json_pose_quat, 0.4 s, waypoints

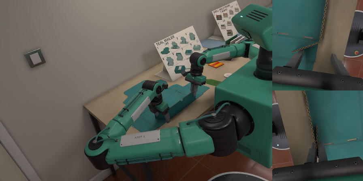R 462 -125 835, 1 21 -98, 100 0 1, 6. L 454 142 835, 0 -21 -98, -100 0 0, 75. Base. Camera -179 680 1543, 71 -46 -53, -62 -77 -17
{"right": {"position": [0.462, -0.125, 0.835], "rotation": [0.073, -0.703, -0.703, -0.078], "gripper": 0.006}, "left": {"position": [0.454, 0.142, 0.835], "rotation": [0.074, 0.703, -0.704, 0.072], "gripper": 0.075}, "base": [0.000, 0.000, 0.000]}

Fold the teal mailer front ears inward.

{"right": {"position": [0.461, -0.125, 0.834], "rotation": [0.074, -0.701, -0.705, -0.076], "gripper": 0.000}, "left": {"position": [0.462, 0.097, 0.834], "rotation": [0.073, 0.703, -0.704, 0.073]}}
